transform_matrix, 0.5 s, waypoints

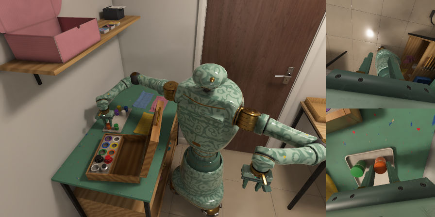R 371 -619 825, -1 0 -100, 51 -86 0, 31. L 344 369 947, 0 0 -100, 37 -93 0, 41. Base. Camera 944 355 1750, -63 -50 -60, -61 79 -2
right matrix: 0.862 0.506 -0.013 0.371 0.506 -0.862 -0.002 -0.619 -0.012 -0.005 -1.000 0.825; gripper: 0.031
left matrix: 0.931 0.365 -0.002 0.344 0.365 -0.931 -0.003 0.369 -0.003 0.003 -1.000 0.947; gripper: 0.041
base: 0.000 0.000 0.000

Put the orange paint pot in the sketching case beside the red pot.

right matrix: 0.863 0.506 -0.012 0.371 0.506 -0.863 -0.002 -0.619 -0.012 -0.005 -1.000 0.885; gripper: 0.000
left matrix: 0.931 0.365 -0.015 0.343 0.365 -0.931 -0.009 0.370 -0.018 0.003 -1.000 0.948
base: 0.000 0.000 0.001
